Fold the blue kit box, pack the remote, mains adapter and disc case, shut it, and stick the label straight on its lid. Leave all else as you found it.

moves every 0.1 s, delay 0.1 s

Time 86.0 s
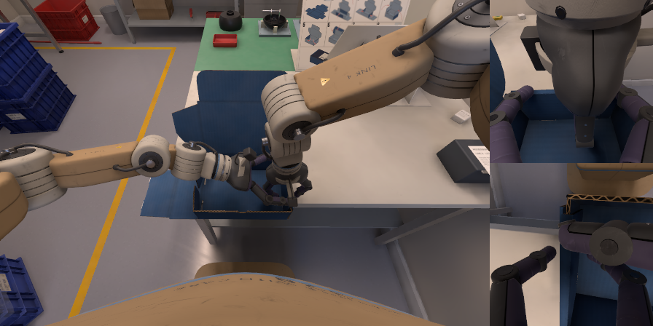C556 R527627305516599499401516500038t500473646i500527646e558526301 L523613308593536500500500400096t500557646i500444647e407575287 E500556

R501492499501501500500
R501488499t500505500i500496500
R501487498t500503500i500496500
R501486499t500502499i500497499
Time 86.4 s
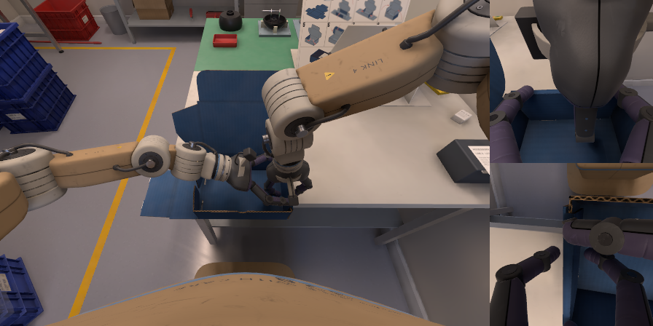C556 R527623305516599500401516501028t500479646i500523646e559524300 L523613308593536500500500400096t500557646i500444647e407575287 E500556

R501486499t500510497i500486496 Lt500497501
R501486499t500504499i500495499
R500486499t500510497i500485495
R501487500501508505500t500494502i500505503
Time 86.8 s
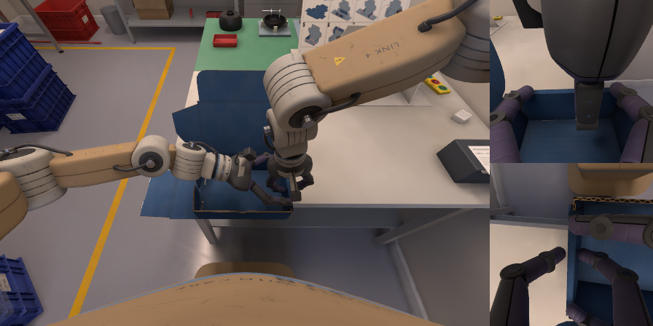C556 R527617305516599500401516501012t500486644i500514644e560520300 L523613308593536500500500400096t500557646i500444647e407575287 E500556

R503487500502522515500t500494502i500507503 Li500499500
R505486500501532523500i500509503
R505486499498536526500i500504501e574508493
R504487499495535526500i500501500
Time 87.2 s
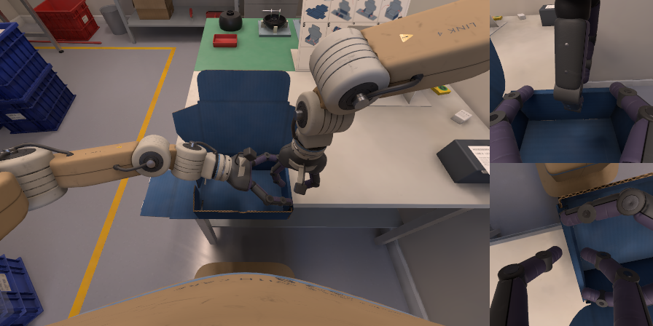C556 R527612305488599500409489540024t500480646i500521647e583521299 L523613308593536500500500400096t500556646i500444647e407575287 E500556

R502487499492535526500
R503487499488534526500
R503487500485532525500
R503491502482531526500
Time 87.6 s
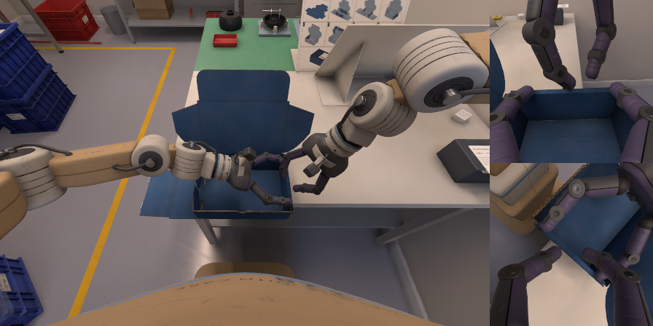C556 R527606305449586500454473584024t500480646i500521647e610530289 L523613308593536500500500400096t500556646i500444647e407575287 E500556

R502496504480530526500
R501503505477527526500e531532470
R500509505474525527500e523533473 Lt500498500
R501514504480518521500
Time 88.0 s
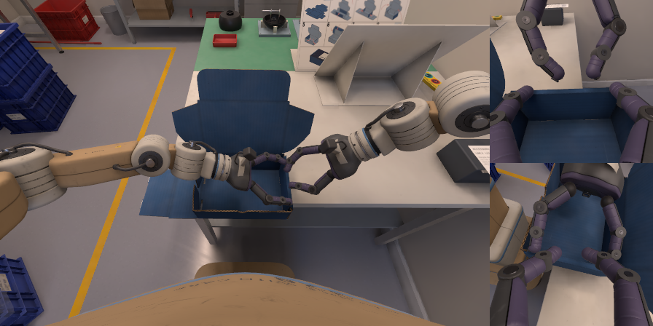C556 R526606307424565499492492599024t500480646i500521647e623543277 L523613308593536500500500400096t500556646i500444647e407575287 E500556

R501517501490509511500
R500516500 Li500499499
R499513499
R499509499 L498503498
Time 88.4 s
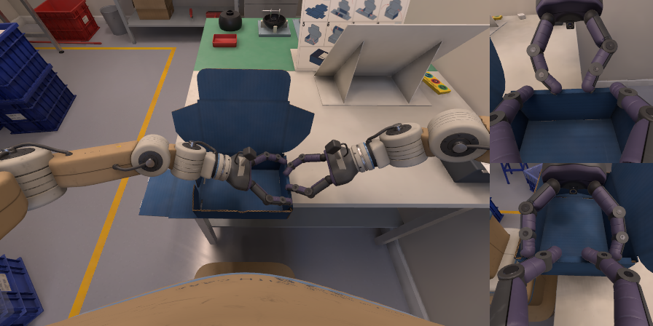C556 R526612308418557500501500600024t500480646i500520647e624549275 L523613308593536500500500400096t500557646i500444646e407575287 E500556

R500508498 L498492498i500499500
R500509498 L499487499
R501510498 Lt500501500i500501501
L500496499
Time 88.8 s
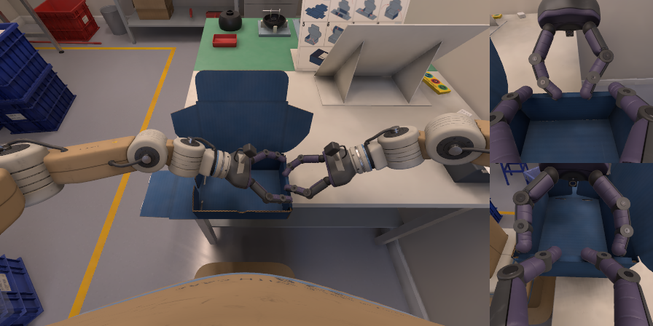C556 R526613308417556501500499600023t500479646i500519646e624550274 L523610308593538500500500400095t500555646i500443646e406573288 E500556

hold
R501506497 Lt500501500
R501501497t500500501
R501497497i500501502
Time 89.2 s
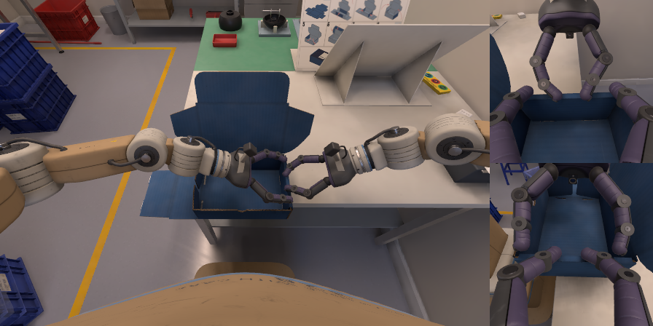C556 R526613308418557501501500600024t500480646i500520646e624550274 L523610308593538500500500400096t500556646i500444647e406573288 E500556

R500492498
R499491498
Ri500500499
R499497499i500499499
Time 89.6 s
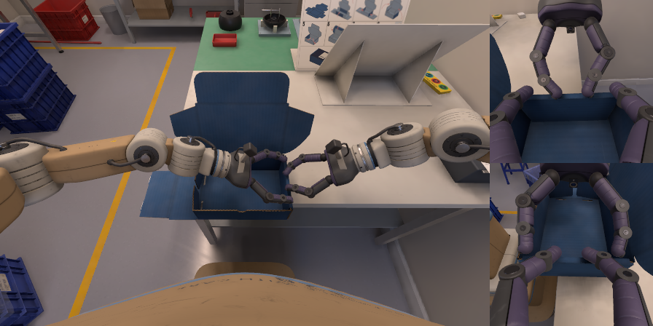C556 R526610307418557500501500600025t500479647i500521648e625549274 L523610307593538500500500400096t500556646i500444647e406573288 E500556

Rt500500499
hold
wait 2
R497499498 L498499498
hold
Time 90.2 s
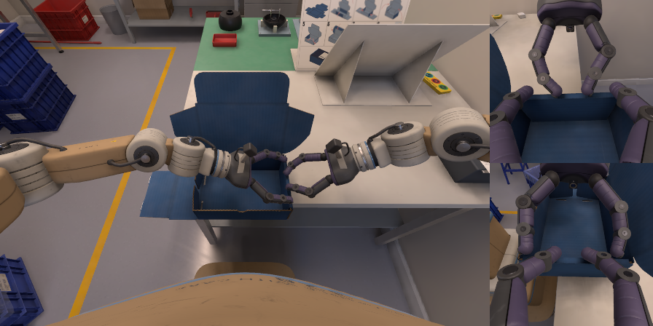C556 R526610307418557500501500600024t500479646i500520647e624548274 L523610307593538500500500400096t500556646i500444647e406573288 E500556

hold
L499498499
hold
R499498499 L495498499t500494500i500506500
R499495500 L476494498t500488500i500512500
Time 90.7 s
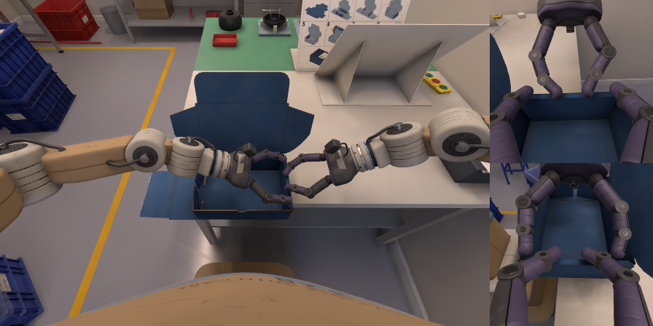C556 R526610307418557500501500600024t500479646i500520647e624549274 L522609307593538500500500400096t500556646i500444647e405573287 E500556

R497491500500500499500t500494501i500506500 L456490497501501499500i500512500e462487489
R486489501500500497500t500487501i500513500 L445487496t500493500i500512500e454483484
R474491503500500494500t500488500 L444487495t500496500i500505500e455482480
R468495505500500493500 L443489493t500497500i500505500e456482475
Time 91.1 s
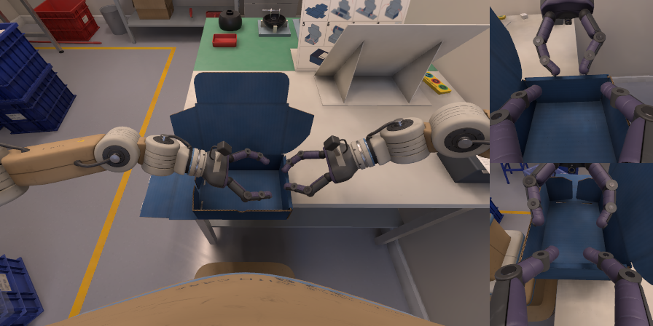C556 R522607308420559500501500600040t500471647i500528647e621547278 L505606306593537500500501400070t500544646i500458647e387567281 E500556

R468499505500500493500 L443490490502500499500t500495500i500505500e458481470
R470506504501500493500 L445493486514501497500t500501500i500507500
R473512503501500492500 L445494483527501495500t500492499i500519497
R479520500500500492500 L446497481534500495500t500496499i500505499
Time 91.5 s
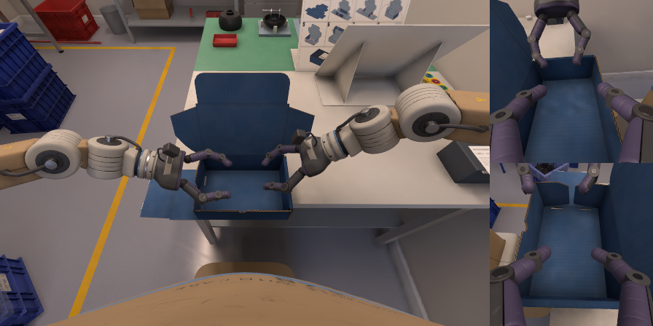C556 R510610310426568500500500600050t500466646i500533647e609547289 L482603302594535505500514401061t500541646i500464647e369560264 E500556

R484525499500500493500 L447499479537499496500t500485498i500515497
R487528499501500493500e475508512 L452507474537499497500t500501500i500491501
R490526498501500493500e475506511 L460517469537498498500t500503501
R495516499 L474529465537496500500
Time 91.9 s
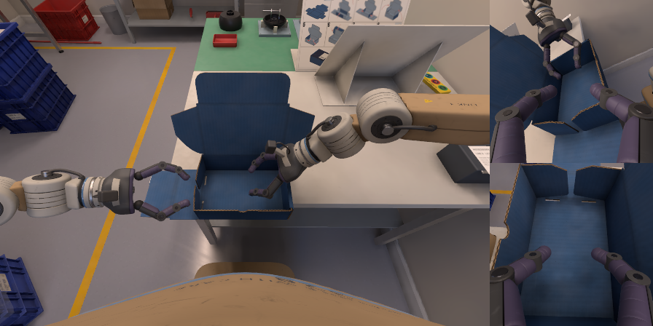C556 R503621311434575500500500600050t500466646i500533647e598550294 L461604293595523522503561421045t500533645i500471645e359554243 E500556

L485539465537494501500
R502500499500501500500 L494546470536493503500
L498551477535492505500
L502555488535491506500
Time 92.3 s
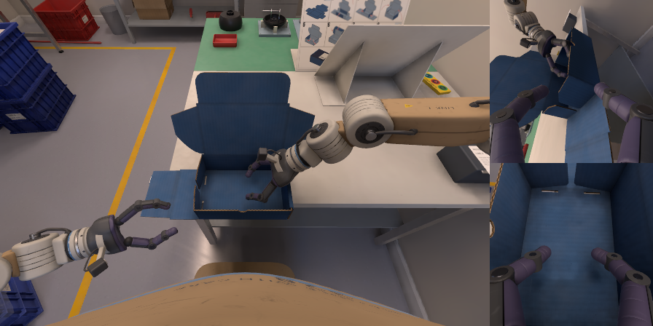C556 R502624311436577500501500600050t500466646i500533647e597551295 L454623281591508540505595469057t500537646i500464646e363567239 E500556

L505557497532491507500e540565494
L507555503520493505500e544557494
L508550506
L506532504
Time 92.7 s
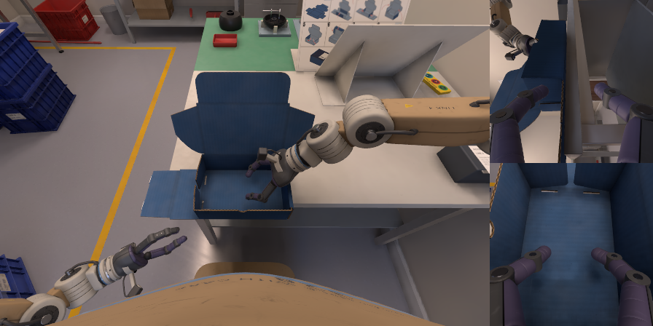C556 R502623311436577500501500600050t500466646i500533647e597550295 L456646281587499549500600501057t500537646i500463646e380591236 E500556

L503513502
hold
hold
hold
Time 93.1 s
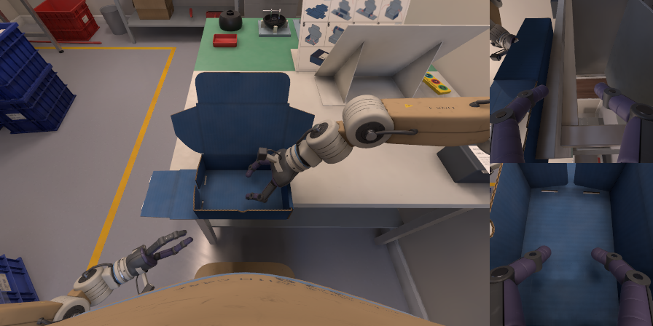C556 R502624311436577500501500600050t500466646i500533647e597550295 L457649282587500549500600500057t500537646i500463646e383593235 E500556

hold
L501499500
R502499499
L502499500
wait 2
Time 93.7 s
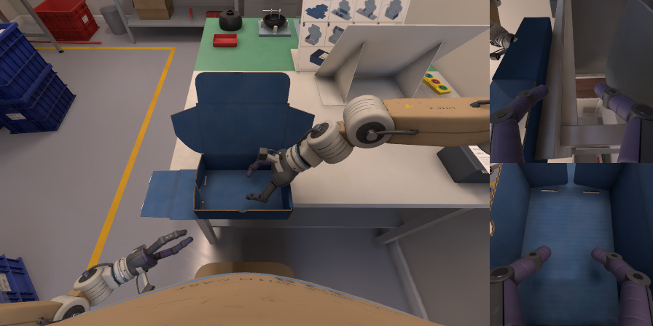C556 R503624310436577500501500600050t500466646i500533647e597550295 L457650282587500549500600500057t500537646i500463646e383593235 E500556

hold
R501509499 L500499512
R501519499501499500500 L501499525501500500500
R501521499 L501498529
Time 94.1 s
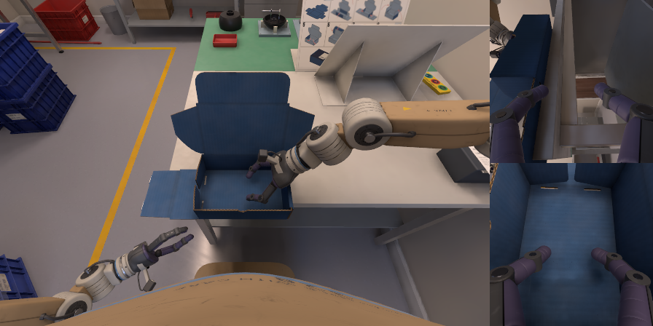C556 R503628311436577500500500600050t500466646i500533647e597553294 L457650288587500549500600500057t500537646i500463646e384594237 E500556

R501516499500500500500 L501496525
R500508499 L500491514
L500487505
L500487500i500499501
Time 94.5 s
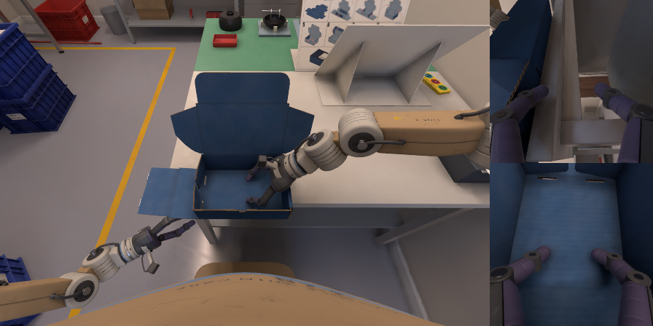C556 R502631311435576500500500600050t500466645i500533646e596555294 L457647295587500549500600500056t500537646i500464646e383592241 E500556

L500489500
L500489500500502500500
Rt500501501i500501501 L500488500500504500500i500495500
L501486501499507501500i500494500
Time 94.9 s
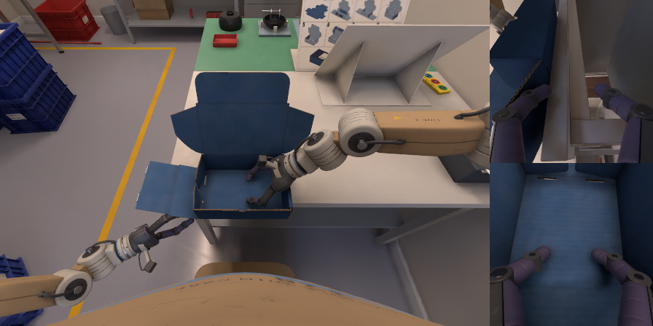C556 R502631311435576500500500600050t500466646i500533646e596555294 L457643295588500547500600500053t500537646i500467647e380589243 E500556

L500482501498509503500i500493500
L491466502498512506500i500492500
L484448504497514508500
L488438507496514510500i500492500
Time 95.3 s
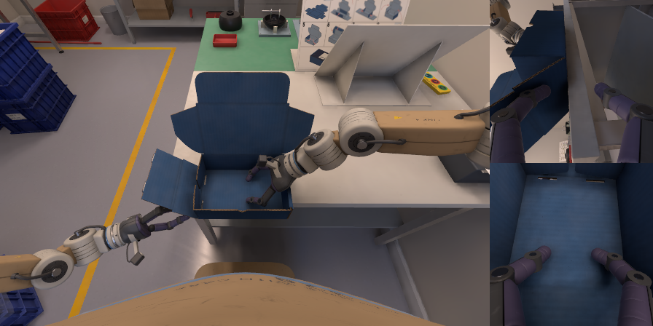C556 R502630311435576500499500600050t500466646i500533646e596555294 L454630296594509533492600498056t500537646i500465646e368572249 E500556

L500438508497513511500
L513450510498512511500i500494501e489459511
L524465511498512510500
Rt500500501 L530481511498510508500i500498501
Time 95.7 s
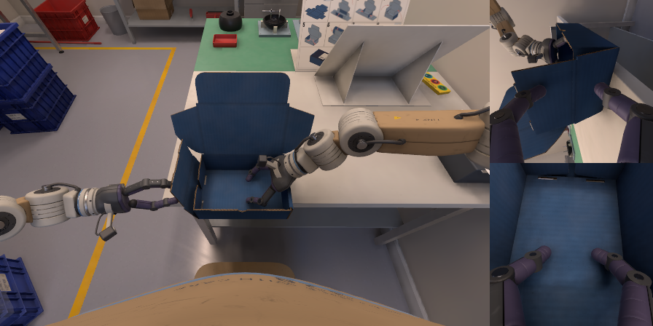C556 R502631311435576500499500600050t500467646i500533646e596555294 L458610300596524517477597496062t500537646i500459647e362554253 E500556

L531491509499508506500
Ri500501502 L520496505500505503500i500501500
Li500502500
hold
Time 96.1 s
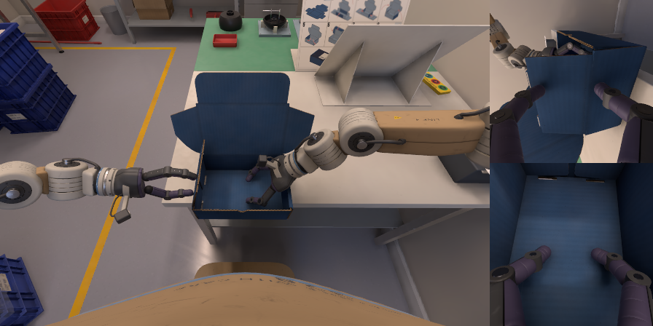C556 R502630311435576500499500600050t500466646i500532647e596555294 L466608302595529509471596497061t500537646i500459647e365555260 E500556

Ri500502501 Li500502500
L501501500500501500500i500503499
L504512503500506502500
L507522506500510505500t500501500
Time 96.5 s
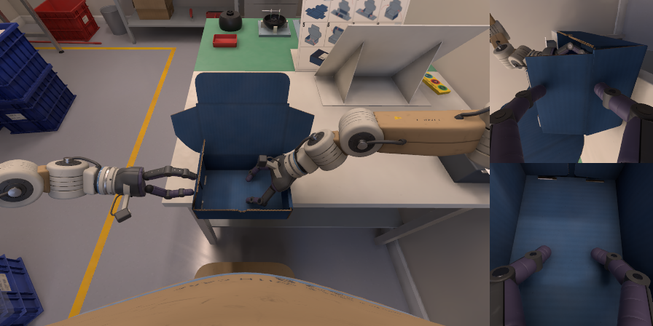C556 R502631311435576500500500600050t500467646i500533647e596555294 L467612303595530504470595499060t500537646i500461646e367556263 E500556

Ri500502501 L510516506499508514500i500502500
R501507498 L511505505499503524500t500499500i500501500
Ri500503501 L513501503500501530500t500492499i500512499
L513502502500500534500t500482496i500525495e523471537
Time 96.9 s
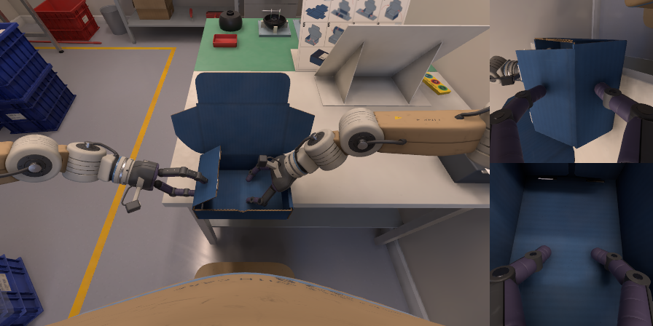C556 R503631311435576500500500600050t500467646i500533647e597555294 L470616305580559499441580500056t500535646i500463646e372551273 E500556

L512503500500500536500t500480495i500529493e537468546
L512504500501500536500t500487497i500516497e549467549
L510506500501500532500t500491499i500502501
Rt500500499 L508507500501500528500t500495500i500492503
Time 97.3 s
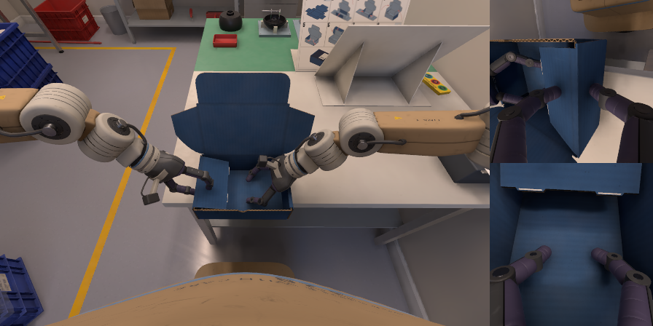C556 R503631311435576500500500600050t500467646i500533647e596555294 L472620305544590499410544500034t500529644i500478644e389539290 E500556

L506508500501500523500t500497500
L504510500501500520500t500497500
L502510499500500518500
Rt500501501 L500509499500500518500t500495500i500505500
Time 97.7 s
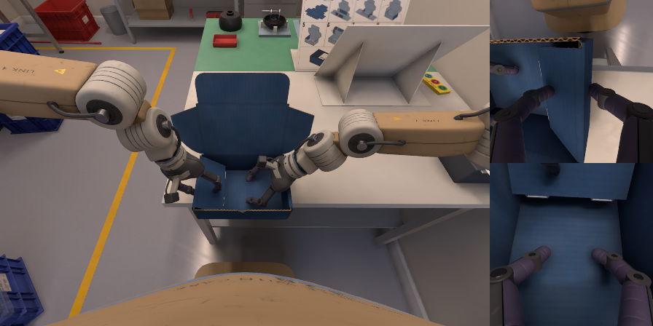C556 R502631311435576501500499600050t500466645i500533646e596556294 L472623305520598499402520500040t500528645i500471645e409534299 E500556

L498507499501500517500
L498506499501500516500t500496500i500506500e541493506
Ri500503501 L497506499500500515500t500496500i500505500e542491502
L496505499500500514500t500496500i500505500e537490501
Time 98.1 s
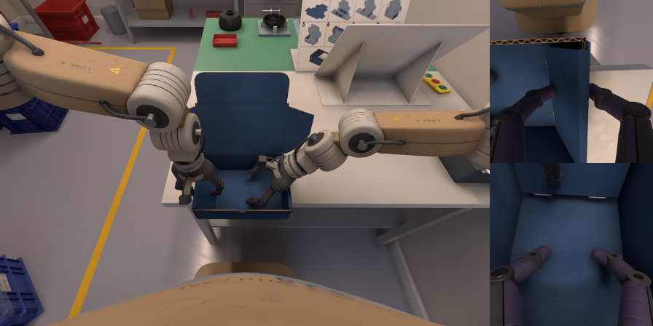C556 R502630311435576500500500600050t500467646i500533646e596555294 L471625305497600499400497501031t500523645i500475645e426530302 E500556

L496503499501500512500t500496500i500505500e532492499
L496502498501500509500t500496500i500505500e527494497
Rt500500501i500503501 L497501499500500505500i500505499
Lt500498499i500506499
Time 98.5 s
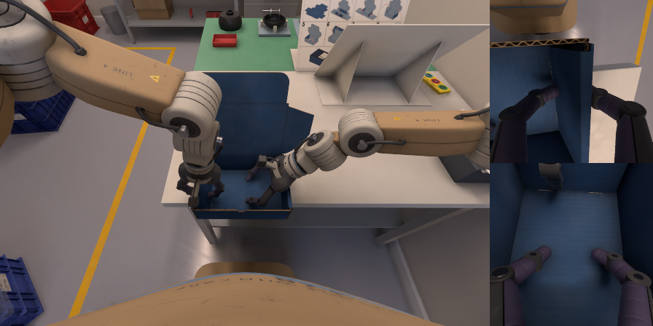C556 R502631311435576500500500600050t500467646i500533647e596556294 L469627305484599500401484501025t500519645i500478645e436527301 E500556

hold
R501505499t500493501i500509501 Lt500499500
R499494499t500484500i500519500
R498481499t500481500i500521500
R495470500t500488499e500480505 Lt500498499
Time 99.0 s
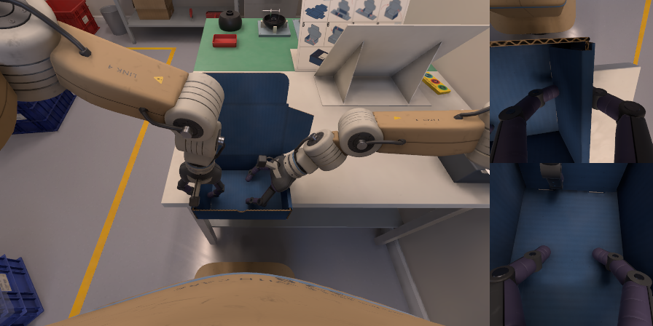C556 R502629310436576500500500600070t500457647i500544647e596554294 L469627305484599499401484501024t500519645i500479645e436527301 E500556

R495468499500500500500t500499499i500501499 Lt500496498i500505499
R490470498500500505500t500503500i500495500 Lt500494498i500508499
R485473498500500509500t500503500i500494500 Lt500493498i500509498
R479479497500500512500 Lt500492498i500510498
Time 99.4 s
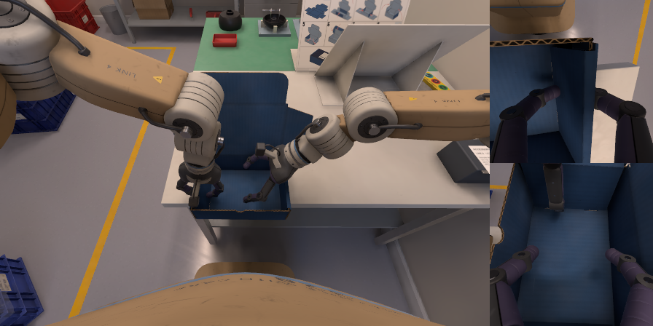C556 R499616310432573500500500600080t500452646i500549647e597548295 L469626305484599500401484500023t500519645i500479645e437527300 E500556

R474485496500500514500 Li500511497
R471491494500500514500 Lt500490497i500513497
R470495494500500514500 Li500514496
R470497494501500514500e489522498 Lt500489496i500516495
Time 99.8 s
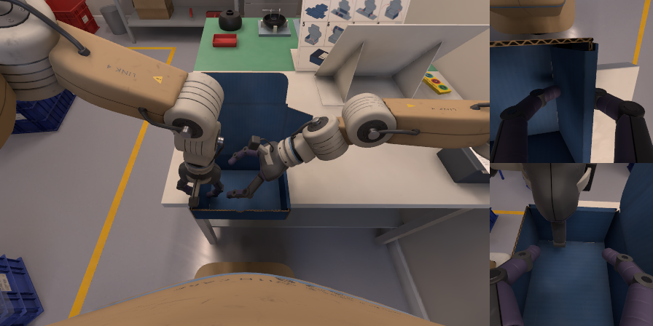C556 R486611308418557500500500600077t500453646i500547647e595556293 L469626305484599500401484500022t500518645i500480645e436527301 E500556

R470497495501500514500 Lt500488495i500517494
R470497494500500514500
R472498494500501513500 Lt500486495i500519494
R482498496500501508500 Lt500485494i500520493
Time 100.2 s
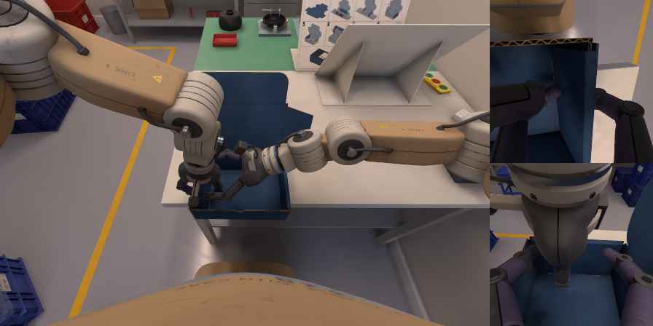C556 R473609306408540500500500600077t500453646i500547647e590566292 L469626305484599500401484500021t500518645i500480645e436527300 E500556

hold
R499499499 Lt500483493i500522491
Li500523491
Lt500482492i500524490
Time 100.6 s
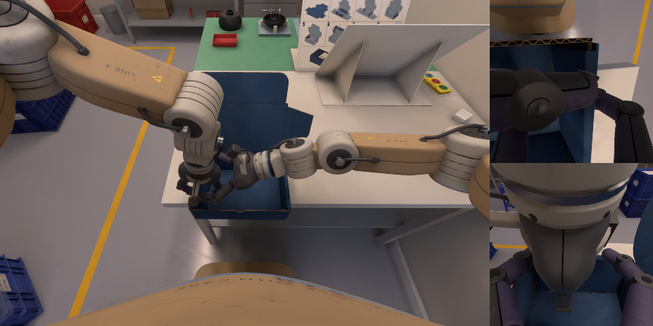C556 R472609306408538500500500600077t500453646i500547647e589567292 L469626305484599500401484500021t500518645i500481645e436527301 E500556

Lt500481492i500525490
R499499499 Lt500480491i500526489
Li500527488
R499499498 Lt500479490i500527487
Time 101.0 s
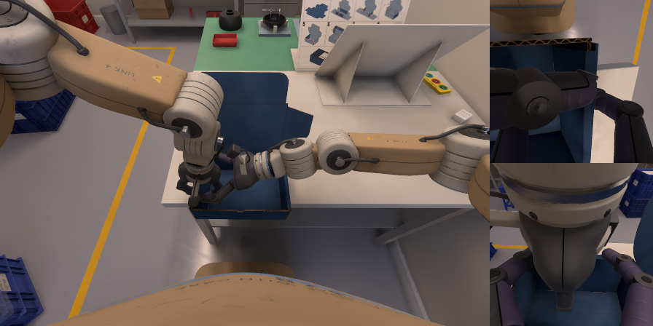C556 R472609306408538500500500600077t500453646i500547647e589567292 L469626305484599500401484500018t500517645i500482645e436527301 E500556

Lt500478490i500528487
Lt500478490i500528487
Li500528486
Lt500482491i500527486
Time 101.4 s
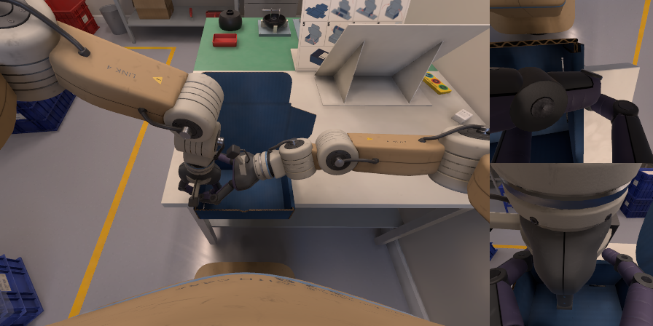C556 R471609306408538500500500600077t500453646i500547647e589567291 L469627305484599499401484500003t500509643i500489643e437527300 E500556

Lt500480490i500528485
Lt500479489i500529484
R499500500500500501500 Lt500478487i500531482
R499504500 Lt500477487i500532481
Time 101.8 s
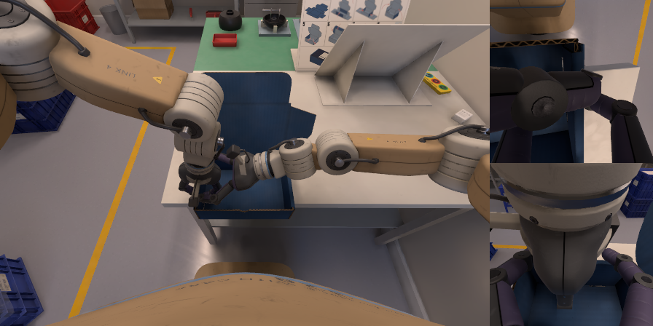C556 R471609306407538500500500600077t500453646i500547647e589568291 L469627305484599499401484501003t500509643i500489644e436527301 E500556

R500508499 Lt500477486i500533480
R500509499 Lt500476486i500534479
R500507499
R500506499t500497500i500499500
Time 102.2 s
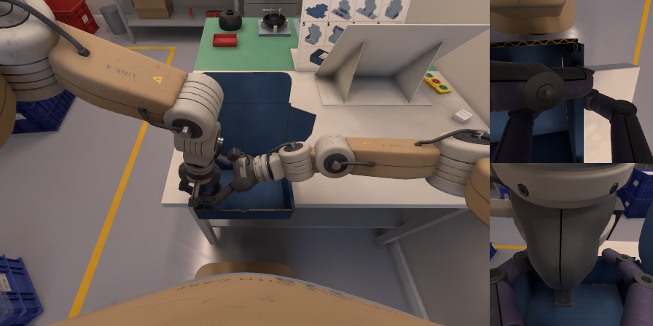C556 R471612306407537500500500600077t500453646i500546647e588570290 L469627305484599499401484501003t500509643i500489644e436527301 E500556

R500506499t500508500i500483499
Rt500519498i500469495
Rt500524497i500465493
R501505499t500516498i500482497
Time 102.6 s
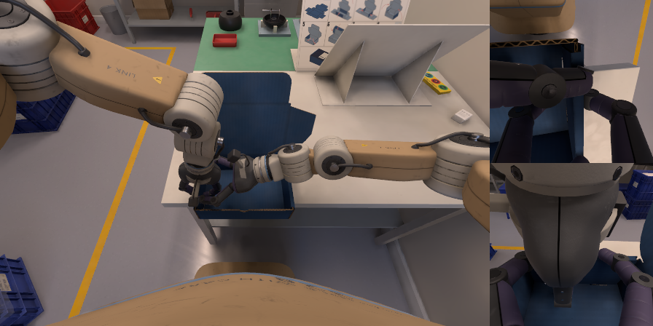C556 R471613306407536500500500600053t500461646i500530645e588570290 L469627305484599499401484500003t500509643i500489644e436527301 E500556

Rt500502500i500503501 Lt500476485i500535478
R502505500t500493501i500516504 Lt500480489i500530483
R502508500t500491501i500517503 Lt500485493i500523489
R502509499t500491501i500517503 Lt500491496i500514494
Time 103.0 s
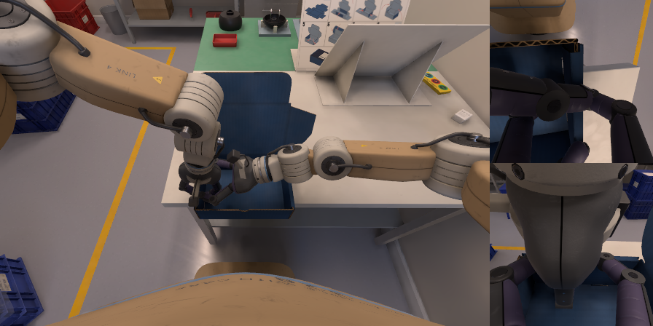C556 R471613307407536500500500600042t500466645i500525645e588571290 L469627305484599499401484501003t500509643i500489644e436527301 E500556

Rt500492501i500515502 Lt500494498i500510497
Rt500491501i500515502 Lt500496499i500507498
Ri500515502 Lt500497499i500505499
Rt500490501i500514501 Lt500498499i500503499
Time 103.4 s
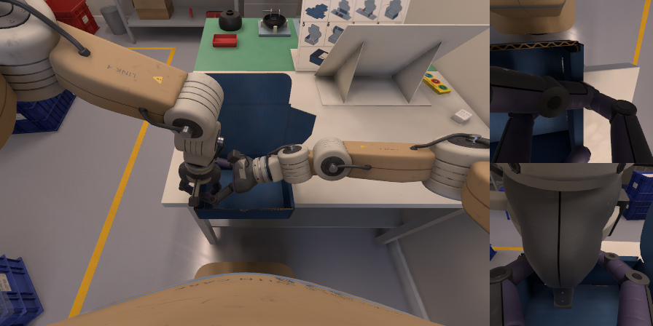C556 R471613307407535500500500600048t500465645i500529645e587571290 L469627305484599499401484501006t500510644i500488645e436527301 E500556

Ri500514501 Lt500499500i500501500
Lt500501500i500499500
Lt500503500i500497500
Ri500512501 Lt500509500i500492500
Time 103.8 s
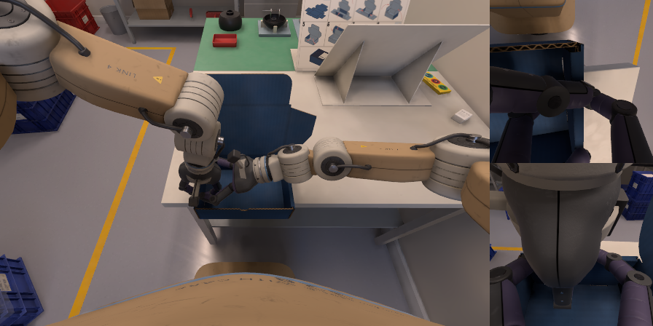C556 R471613307406535500500500600052t500464645i500532646e587571290 L469627305484599499401484501008t500511645i500487645e436528301 E500556

Lt500515501i500485501
Rt500490501
Li500493501
hold
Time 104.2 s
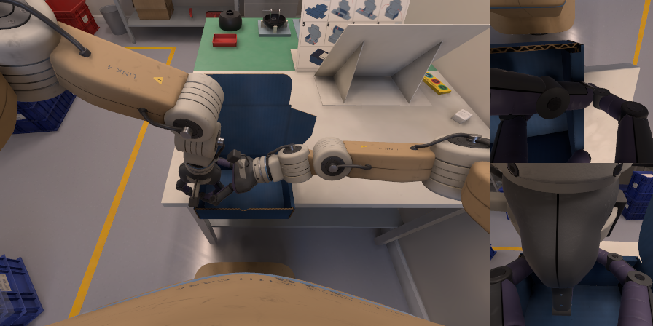C556 R471613307406535500500500600053t500464646i500533646e588571290 L469627305484599499401484501035t500525646i500474646e436528301 E500556

hold
Lt500501500
hold
Ri500511501
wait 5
L498499498
hold
R501509498
